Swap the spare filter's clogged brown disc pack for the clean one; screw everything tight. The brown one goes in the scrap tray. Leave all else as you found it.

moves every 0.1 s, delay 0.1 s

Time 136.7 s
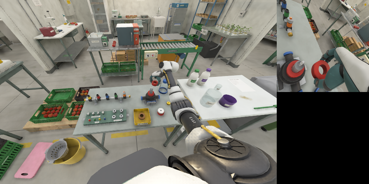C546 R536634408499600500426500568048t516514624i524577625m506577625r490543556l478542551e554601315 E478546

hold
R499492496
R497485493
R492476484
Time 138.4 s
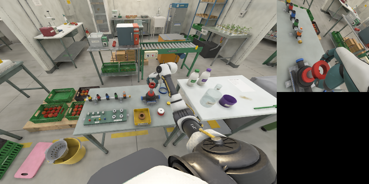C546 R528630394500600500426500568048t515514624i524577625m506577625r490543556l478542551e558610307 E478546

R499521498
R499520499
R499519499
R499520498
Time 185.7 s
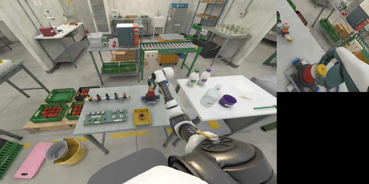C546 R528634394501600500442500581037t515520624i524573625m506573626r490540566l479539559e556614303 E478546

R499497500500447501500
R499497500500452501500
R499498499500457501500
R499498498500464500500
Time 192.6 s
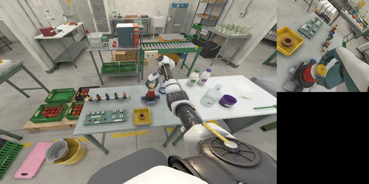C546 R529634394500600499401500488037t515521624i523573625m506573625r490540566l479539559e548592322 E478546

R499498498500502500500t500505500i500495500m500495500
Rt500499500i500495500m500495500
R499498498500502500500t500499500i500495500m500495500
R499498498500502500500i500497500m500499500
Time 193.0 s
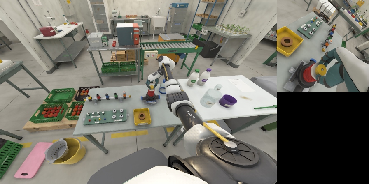C546 R529634394500600499401500489028t515524625i523567626m506568626r490540566l479539559e549593322 E478546

R500498498501505500500t501510498i500496499m500497498
R501498498501513500500t502521494i499492497m499492496r500500497l500501498
R501499498500524500500t503530490i498487495m499487494l501500497
R500498498500537500500r500500497l501500497
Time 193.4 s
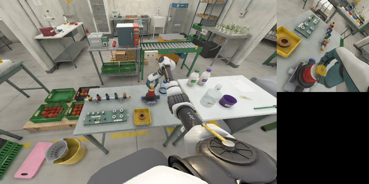C546 R529634394500600500400500498024t515526624i524565626m506566625r490540565l479539559e551596320 E478546

R499498498500548499500i498486495m500487495r500500497l501500497
R499498498500553500500r500500497
R499498498500555500500i498485495r500500497l500500498
R499498499500557500500r500500497l500500498
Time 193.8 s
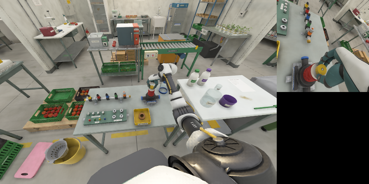C546 R529634394500600499417500556023t514527624i524565625m506566625r490540561l479539555e558609308 E478546

R499498499500559500500
R499498498500559500500
R499498498500558499500t505526491m499486495r499501498l500501499
R500498499500559499500
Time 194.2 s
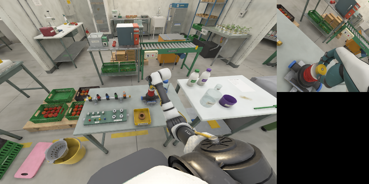C546 R529634394498600500483500599023t514528624i525565625m506566625r491540558l479539553e547619299 E478546

R500498498499559499500
R499498498499559499500r500501499l500501499
R499498498499559499500
R499498498499559499500
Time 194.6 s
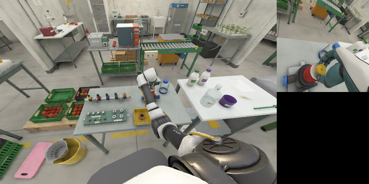C546 R529634394498600501561501579023t516527624i525565625m506565625r490541557l478540552e528617301 E478546

R499498498499557499500r500502499l500501499
R499498498500552499500
R499498498500544499500
R499498498500538500500
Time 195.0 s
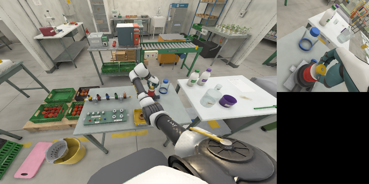C546 R529634394500600500599500512023t516527624i525565625m506565625r490543556l478542551e518602313 E478546

R500498498500525500500
hold
hold
hold
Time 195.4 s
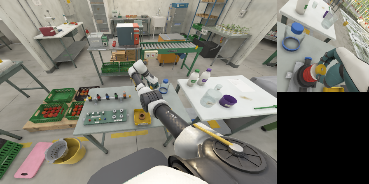C546 R529634394501600500597499475023t516527624i525565625m506565625r490543556l478542551e515589320 E478546

hold
Rt502522493i497488496m500490496
R499498498500498500500t501509498i499495499m500496499
R499498498500490500500t500499500i500501500m500501500
R499498498500481500500t500497500i501503500m500503500
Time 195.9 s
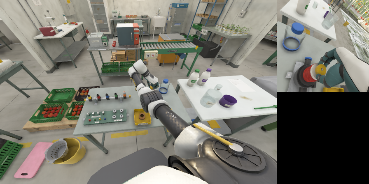C546 R529634394500600500597500478024t516526624i525565625m506566625r490543556l478542551e515590320 E478546

R499498498500468500500t500496500i500505500m500505500
R499498498500459500500t499494500i500507500m500507500r500499502l500499501
R500499498501452500500t499496500i499505500r500498506l501498505
R500498498501448500500t499498500m500502500r500499505l500498504
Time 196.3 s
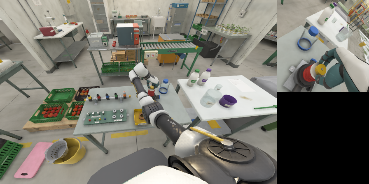C546 R529634394500600500597500525036t516521624i525572625m506572625r490542557l478541551e518603312 E478546

R500498498500447500500i499500500r500499503l501499506
R500498499500446500500r500498504
R500498499500446500500t500501500l501499504
R499498499500446500500r500499503l500500502
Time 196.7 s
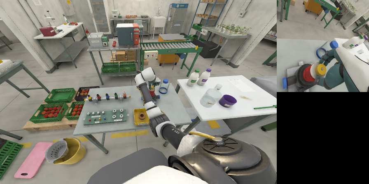C546 R529634394500600500554500584037t515520624i524573625m506573625r490540563l479540558e527616302 E478546

R499498499500446500500r500500502
R499498499500446500500l500500501
R499498499500446501500r500501501
R499498499500446501500
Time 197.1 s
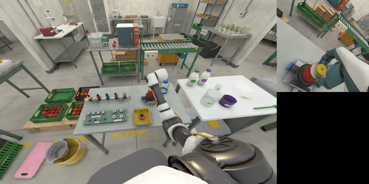C546 R529634394501600500480500598037t515521624i524573625m506573625r490540565l478539560e545619299 E478546

R500498498500445501500
R500498499499446501500
R500498499499446501500
R499498499499447501500
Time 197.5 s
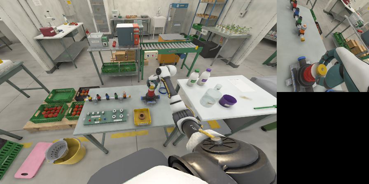C546 R528634394500600500418501557036t515521624i524573625m506572625r490540566l479539560e558611306 E478546

R499498499500461501500
R498498498500482501500m501501500
hold
hold
